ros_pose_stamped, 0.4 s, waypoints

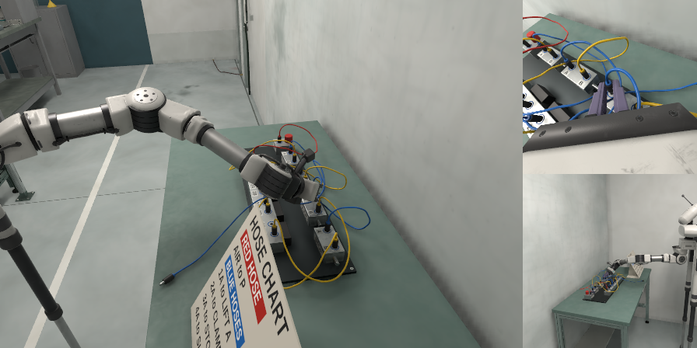R 987 -10 86, 63 52 -57, 65 -76 2, 12. Base. Camera 682 -739 648, 18 82 -55, 97 -23 -2
pose: {position: {x: 0.9866, y: -0.0104, z: 0.0861}, orientation: {x: -0.830, y: -0.312, z: -0.437, w: 0.152}}
gripper: {position: 0.0124}
base: {forward: 0.0000, left: 0.0000, turn_left: 0.000}

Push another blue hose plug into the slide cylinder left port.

pose: {position: {x: 0.9864, y: -0.0095, z: 0.0848}, orientation: {x: -0.829, y: -0.310, z: -0.438, w: 0.156}}
gripper: {position: 0.0003}
base: {forward: 0.0000, left: 0.0001, turn_left: 0.000}
